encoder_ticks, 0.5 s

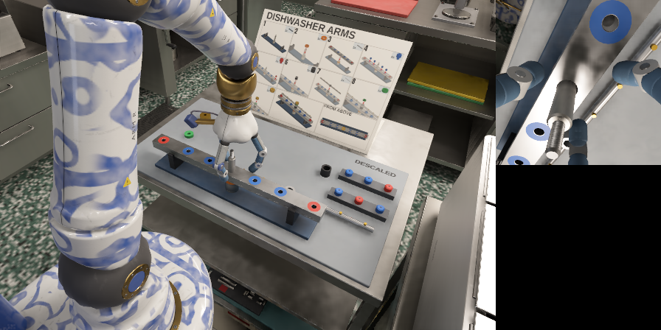R joints -1 11 4 121 -1 51 5, 411 25 82, -6 -1 -100, 100 0 -6, 63, tips 0 -40 147, 34 20 146, -34 20 147. Torso joints 518. Base. Camera -49 -270 598, 64 36 -68, 51 -86 3
2037,2174,2090,3422,2032,2634,2110,63,0,-40,147,34,20,146,-34,20,147,518,0,0,2048

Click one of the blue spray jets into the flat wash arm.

2039,2132,2090,3442,2037,2618,2104,62,0,-39,147,34,20,147,-34,19,147,518,0,0,2048
